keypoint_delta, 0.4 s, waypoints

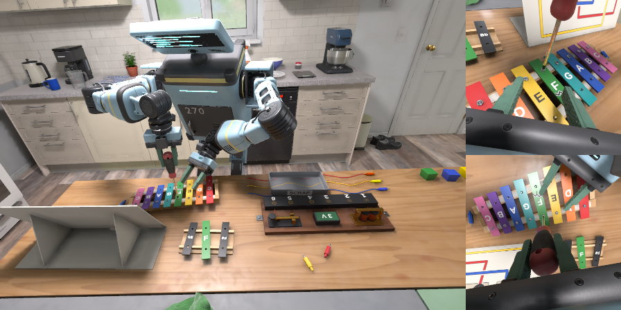R -240 432 659, 1 100 -2, 100 -1 9, 32. L -201 565 706, -53 54 -65, -77 0 63, 60. Base. Camera 637, -3 53 85, 100 5 0

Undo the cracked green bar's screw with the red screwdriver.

R499493499534500500468500502 L500500500 B500500500
